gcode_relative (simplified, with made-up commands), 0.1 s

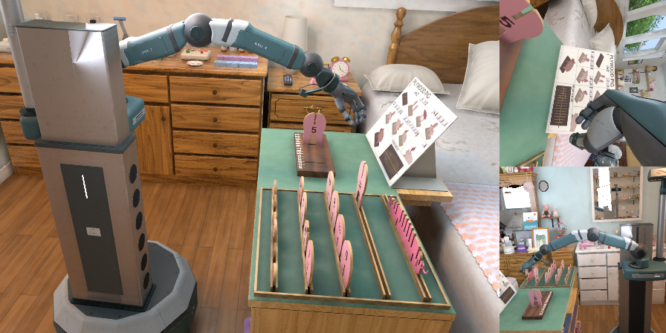R 114 -818 207, -44 -43 -79, 70 -71 0, 18, tips 15 30 124, 21 63 125, 4 64 125. Base. Camera -1145 -603 706, 87 9 -49, 12 -99 3

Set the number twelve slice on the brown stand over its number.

G91 G1 X0.0 Y0.0 Z0.0 A0.0 B0.0 C0.0 S18.4
M100 (base) 32.3 -0.8 -3.2
